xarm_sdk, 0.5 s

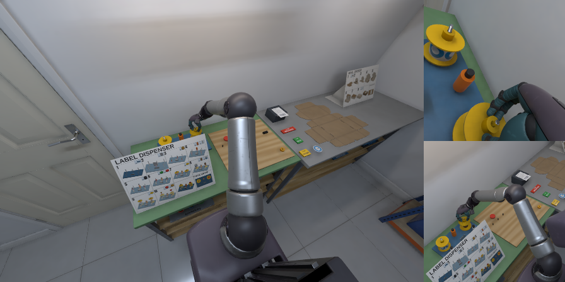R 704 -36 99, 0 0 -100, 79 61 0, 25, tips 15 26 124, 24 67 125, 7 67 125, -10 43 56, -22 42 51. Base. Camera 16 124 763, 62 -25 -75, -37 -93 0
arm.set_servo_cartesian([703.6, -36.0, 99.1, 179.9, -0.1, 127.6])
arm.set_gripper_position(226)
arm.move_thumb(14.9, 26.4, 124.1)
arm.move_index(23.9, 66.6, 125.0)
arm.move_middle(6.6, 67.2, 125.3)
arm.move_ring(-9.9, 43.1, 55.7)
arm.move_little(-21.8, 41.7, 50.7)
base.move(0.0, 0.0, 0.0)

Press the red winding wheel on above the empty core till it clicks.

arm.set_servo_cartesian([686.9, -69.8, 138.0, 180.1, -0.1, 129.3])
arm.set_gripper_position(456)
arm.move_thumb(14.9, 13.4, 124.1)
arm.move_index(23.9, 79.6, 125.0)
arm.move_middle(6.6, 80.2, 125.3)
arm.move_ring(-9.8, 39.4, 64.4)
arm.move_little(-21.5, 39.9, 57.0)
